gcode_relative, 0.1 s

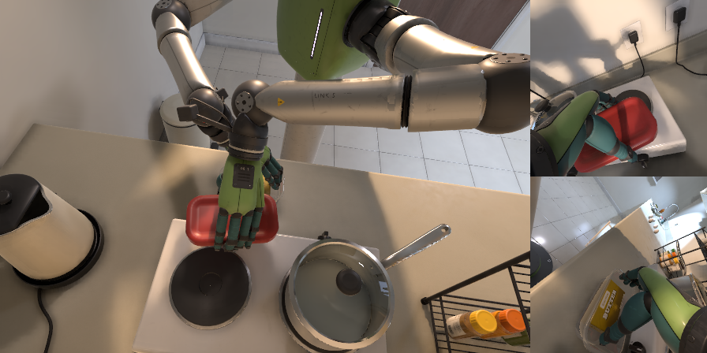R 394 225 68, 12 17 -98, -80 60 0, 96, tips 14 -16 121, 21 107 124, 4 104 125, -13 105 122, -27 101 104. L 536 334 179, 22 -7 -97, -49 -87 -5, 94, tips 16 9 124, 21 -100 125, 4 -99 126, -12 -99 122, -28 -105 101. Camera 644 574 721, -35 -42 -83, -83 55 7

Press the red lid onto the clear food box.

T1 G91 G1 X6.2 Y-7.8 Z13.8 A0.0 B0.0 C-1.3 S96.0
T2 G91 G1 X0.0 Y0.0 Z0.0 A0.0 B0.0 C0.0 S79.3
